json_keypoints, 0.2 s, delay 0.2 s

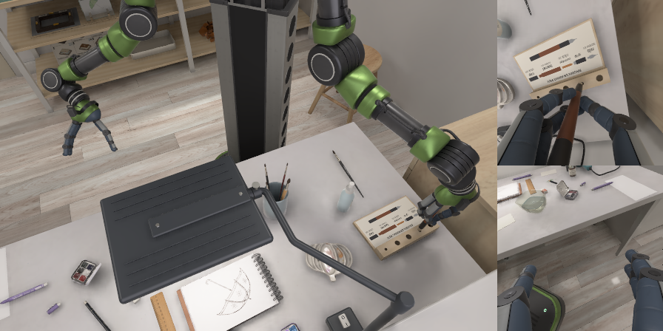R 380 -369 94, 66 35 -67, 45 -89 -3, 126, tips 0 -75 146, 12 74 147, -12 74 147. L 252 648 104, 9 -9 -99, -38 92 -11, 0, tips 0 6 145, 12 -14 146, -12 0 143. Base. Camera 829 384 922, -55 -25 -80, -38 93 -3
{"right": {"points": [301.0, -411.0, 174.2, 347.5, -303.8, 96.3, 412.5, -434.5, 92.2], "thumb": [0.0, -74.8, 145.6], "index": [11.5, 73.6, 146.7], "middle": [-11.5, 73.6, 146.7]}, "left": {"points": [241.5, 657.8, 222.6, 248.5, 656.8, 102.4, 256.2, 638.4, 104.7], "thumb": [0.0, 6.5, 144.6], "index": [11.5, -14.2, 146.4], "middle": [-11.5, 0.4, 143.0]}, "base": [0.0, 0.0, 0.000]}

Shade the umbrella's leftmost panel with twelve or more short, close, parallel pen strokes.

{"right": {"points": [301.1, -410.7, 174.1, 347.7, -303.5, 96.3, 412.7, -434.2, 92.1]}, "left": {"points": [235.1, 643.0, 223.0, 238.3, 647.4, 102.7, 258.4, 643.3, 104.8], "thumb": [0.0, -3.8, 139.3], "index": [11.5, -2.9, 142.3], "middle": [-11.5, 1.3, 142.1]}, "base": [0.1, 0.0, 0.000]}
